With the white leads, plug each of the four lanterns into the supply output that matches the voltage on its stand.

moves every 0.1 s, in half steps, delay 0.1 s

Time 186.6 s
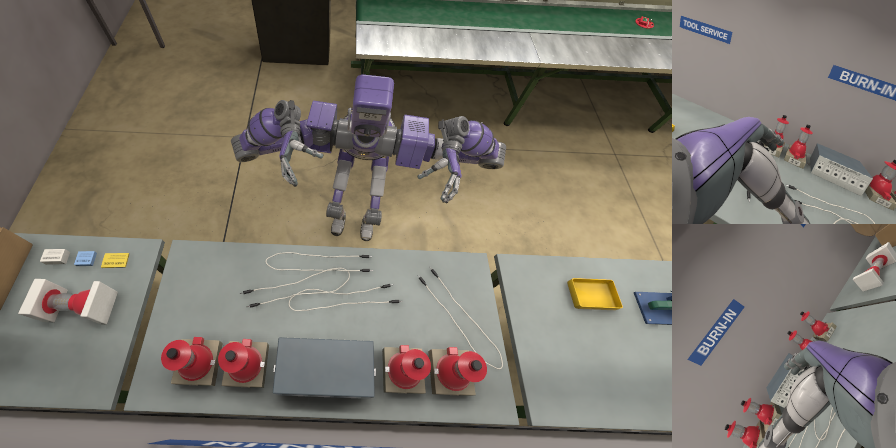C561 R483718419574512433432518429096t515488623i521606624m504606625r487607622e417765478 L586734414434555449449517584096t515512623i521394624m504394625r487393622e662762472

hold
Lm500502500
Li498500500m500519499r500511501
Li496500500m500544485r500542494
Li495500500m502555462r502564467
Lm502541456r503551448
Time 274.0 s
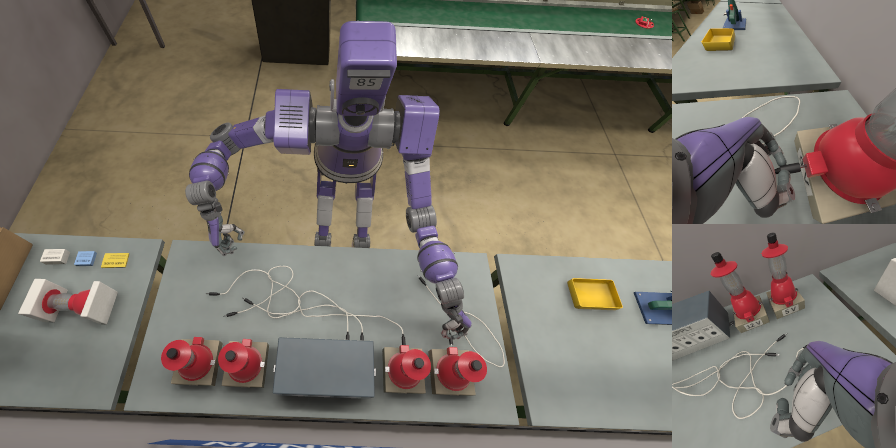C561 R425769376570572500450548428011t517528606i517566608m506543574r490540566e407741467 L605799304471581448407463493001t518466606i519444608m506456564r490457557e583764401

L500500498t502483490i503516489m500500501r500500501
Lt504474483i506524481r500500501
L499500494m500500499r499500500
L499500492500498500500t505472480i507526478r500500499
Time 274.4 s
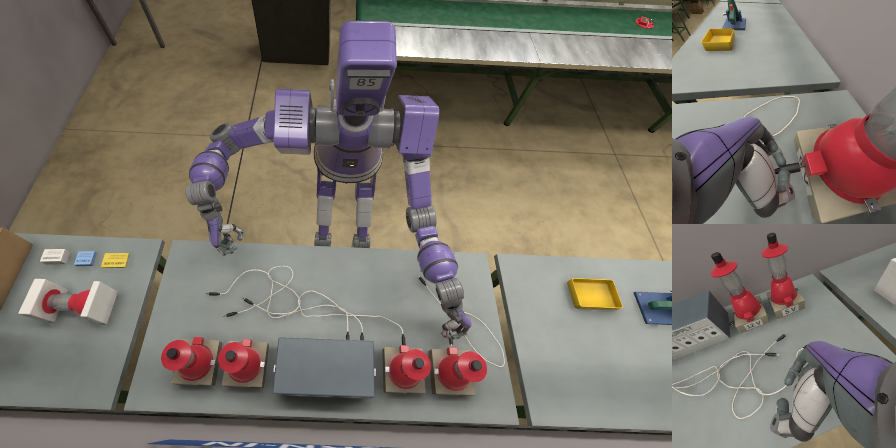C561 R424769376570572500450548428011t517528606i517566608m506543574r490540566e407741468 L605799304471581448407463493001t517465606i518444609m506456565r490457558e583764401

L500500488502496500500i507526477e504492488
L500500488502494500500i507526476m500499499r500500499e508488485
L500498488502492498500e510486483
L500496486502492498500e506484483
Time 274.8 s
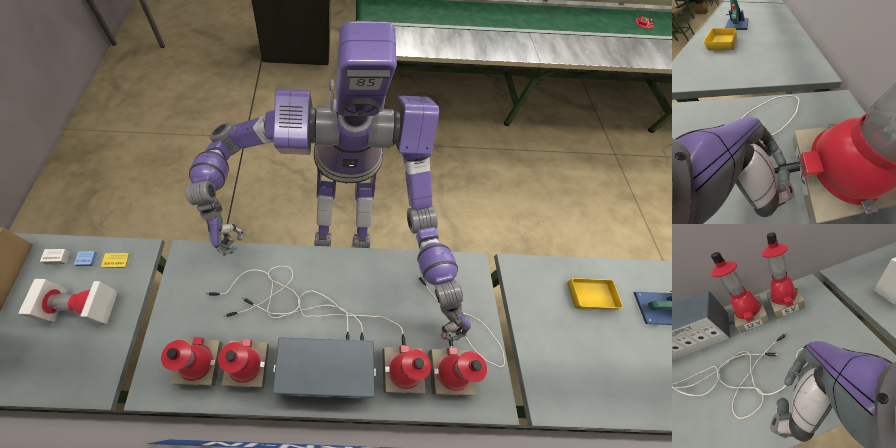C561 R424769376570572500450548428011t517528606i517566608m506543574r490540566e407741468 L604799303473582449408463490000t517464606i518443609m506455563r489457556e584762399

L500498482502492500500
L501498480502492500500
L500498482504492501500
L500496484502492500500
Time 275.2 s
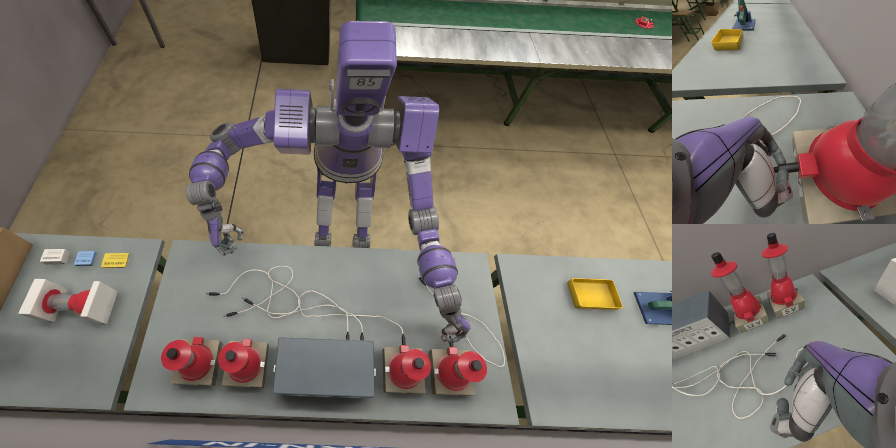C561 R424769376570572500450548428011t517528606i517566608m506543574r490540566e407741467 L604799301476583449408464484000t516464606i518443609m506455563r489457556e583760396

L501496480
L501496480500496500500
L500496482
hold
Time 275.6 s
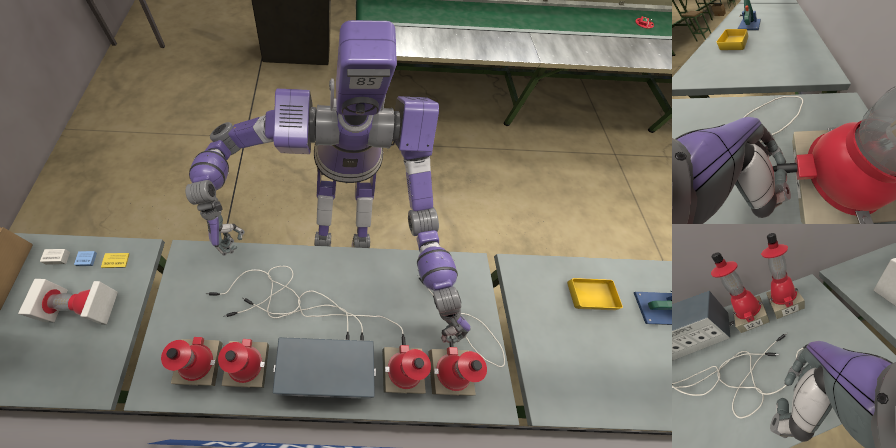C561 R424769376570572500450548428011t517528606i517566608m506543574r490540566e407741468 L604799301478583450409464480000t514463605i518442609m506455563r489457556e582759394

hold
L501498490496508499500
L504498499492516499500
L506500503492516499500
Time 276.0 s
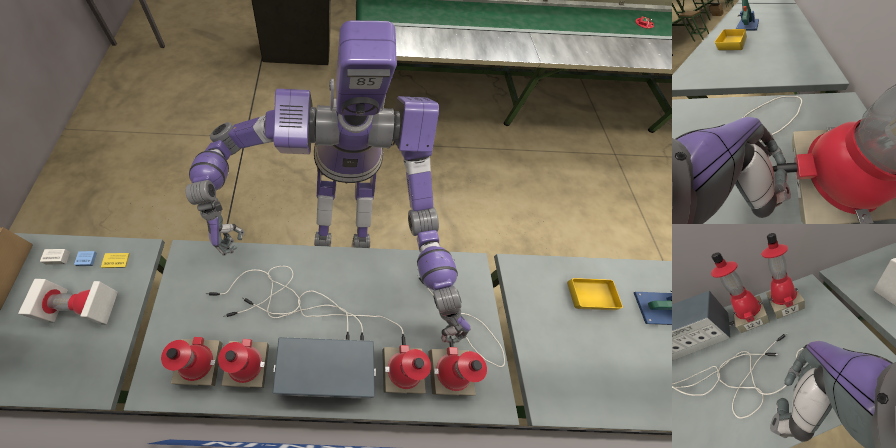C561 R424769376570572500450548428011t517528606i517566608m506543574r490540566e407741468 L604799301475582449408463486000t514463606i518443609m506455563r489457556e583760397

L505500505496510499500
L504498501t507474480i507527478
L503498494
hold
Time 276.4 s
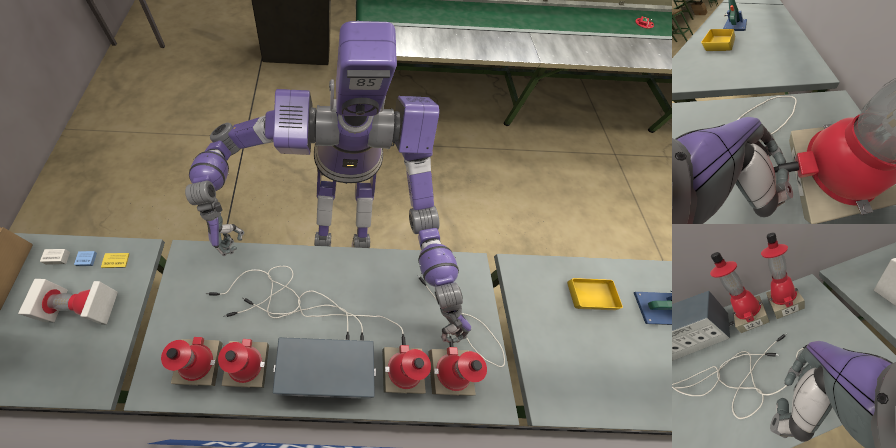C561 R424769376570572500450548428011t517528606i517566608m506543574r490540566e407741467 L604799301473581449407463491000t516463606i518443609m506455563r489457556e584761398

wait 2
L504496497t502485491i503515491
L506492499t501500500i500501500
L509482507t500501500i500499500
L512468518500502500500t501502500i500498500
